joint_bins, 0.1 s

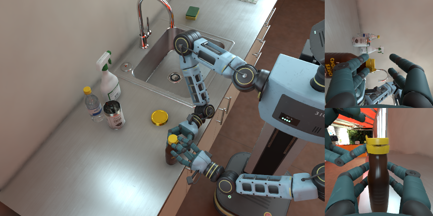R joints 55 107 -127 139 -78 -74 -129, 346 -398 102, 99 -17 -1, -17 -99 0, 26, tips 18 -22 130, 19 20 130, -19 24 131, -19 -25 131. L joints 85 -19 -117 59 -121 -35 37, 376 -364 184, -15 -99 6, 1 6 100, 43, tips 19 30 131, 19 -29 131, -19 -30 131, -19 30 131. Torso joints 748. Camera 824 -126 1138, -49 -32 -81, -49 87 -4

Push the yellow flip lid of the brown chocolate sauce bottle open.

128 128 128 128 128 128 128 22 128 128 128 128 128 128 128 128 128 128 128 128 128 126 127 126 129 128 129 100 128 128 128 128 128 128 128 128 128 128 128 128 128
